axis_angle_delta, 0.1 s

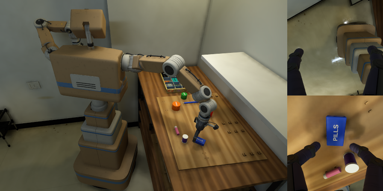R -210 -699 47, 2 6 -100, -94 34 0, 59, tips 0 -38 146, 0 38 147. L 306 270 165, 0 0 -100, 0 -100 0, 126, tips 0 75 146, 0 -74 147. Base. Camera -973 -532 882, 78 15 -60, 20 -98 1

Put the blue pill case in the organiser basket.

right position: 0.0 0.0 -1.3; rotation: -0.60 0.75 0.27 0.1; gripper: 5.0; thumb: 0.0 0.4 0.0; index: 0.0 -0.5 0.0
left position: 0.0 0.0 0.0
base: 0.0 0.0 0.0
